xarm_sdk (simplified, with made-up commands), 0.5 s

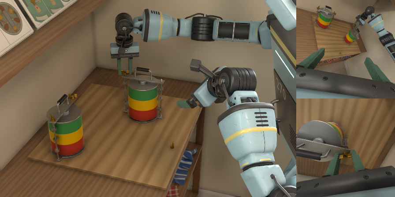R 589 -479 209, 1 -1 -100, 100 10 1, 31. L 391 71 439, 33 -77 -55, -71 -59 38, 110. Base. Camera 579 1136 1074, -4 -85 -53, -100 5 0
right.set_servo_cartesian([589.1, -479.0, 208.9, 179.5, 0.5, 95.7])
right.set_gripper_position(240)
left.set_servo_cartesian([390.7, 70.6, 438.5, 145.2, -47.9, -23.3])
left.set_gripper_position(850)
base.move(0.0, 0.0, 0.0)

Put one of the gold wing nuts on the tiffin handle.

right.set_servo_cartesian([586.2, -476.4, 208.3, 179.6, -0.3, 34.1])
right.set_gripper_position(0)
left.set_servo_cartesian([390.4, 71.0, 438.2, 145.1, -47.9, -23.3])
base.move(0.0, -0.2, 0.0)
